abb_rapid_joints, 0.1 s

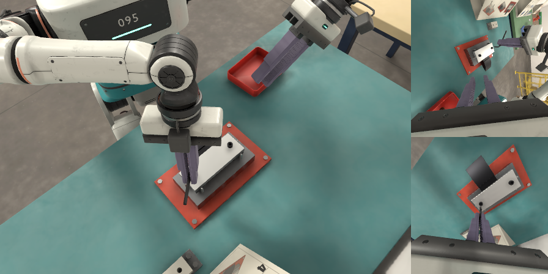R joints 123 5 -108 73 -68 88 -87, 523 -23 116, 21 -12 -97, 51 86 0, 5. L joints 111 72 -89 103 -42 82 -143, 408 210 165, 0 -71 -71, 0 -71 71, 26. Torso joints 262. Base. Camera 750 -60 655, -47 17 -87, 43 90 -6
T_ROB_R: MoveAbsJ [123.1,5.0,-108.1,73.3,-68.2,87.8,-86.6], vmax, fine, tool0;
T_ROB_R: g_MoveTo 5.0;
T_ROB_L: MoveAbsJ [110.9,71.7,-88.9,102.5,-41.9,82.1,-143.4], vmax, fine, tool0;
T_ROB_L: g_MoveTo 25.9;
Set_torso [261.6];
Set_base [0.0,0.0,0.0];

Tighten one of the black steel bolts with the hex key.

T_ROB_R: MoveAbsJ [122.6,5.1,-108.3,74.5,-68.7,86.9,-85.7], vmax, fine, tool0;
T_ROB_R: g_MoveTo 0.0;
